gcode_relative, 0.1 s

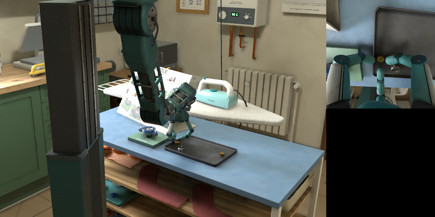R 165 425 31, 0 0 -100, 56 -83 0, 28, tips 0 -24 137, 19 11 137, -19 11 137. Base. Camera 307 -1081 691, -13 94 -32, 99 14 1

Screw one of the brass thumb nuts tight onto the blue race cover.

G91 G1 X0.1 Y-0.5 Z-5.3 A0.0 B0.0 C0.0 S27.3
